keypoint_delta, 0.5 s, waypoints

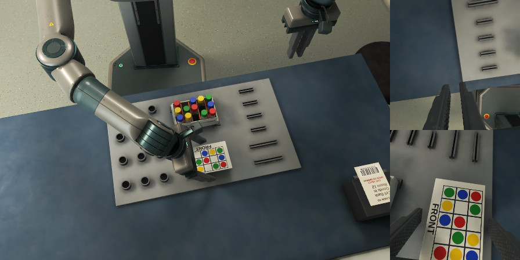R 29 946 341, 49 87 10, 20 0 -98, 114. L 289 778 611, 0 100 0, -98 0 -20, 17. Base. Camera 1791, 0 91 42, 100 0 0

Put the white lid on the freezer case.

R500491501507499468494499531 L500500500 B500500500
